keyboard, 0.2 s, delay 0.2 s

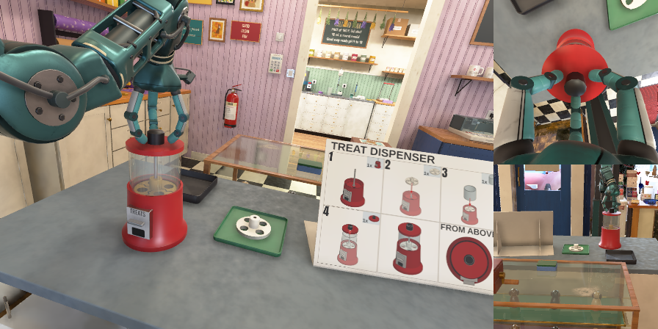R -176 161 554, 0 100 0, 44 0 -90, 48, tips 0 -32 152, 28 16 153, -28 16 153. Base. Camera 410, 4 35 94, 99 -12 0

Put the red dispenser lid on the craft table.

> d1 f1 e6 x15 thumb 0 -1 0 index -2 -1 0 middle 3 -1 0
